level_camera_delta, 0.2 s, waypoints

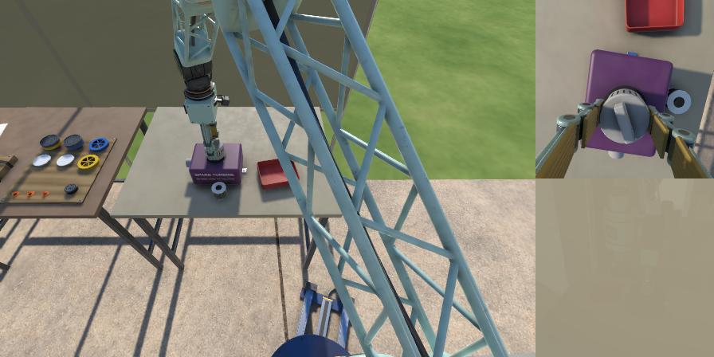R -211 682 679, 0 100 0, 3 0 -100, 72. Base. Camera 832, 0 79 61, 100 0 0

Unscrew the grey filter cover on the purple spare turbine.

R500500501500459500491 B500500500
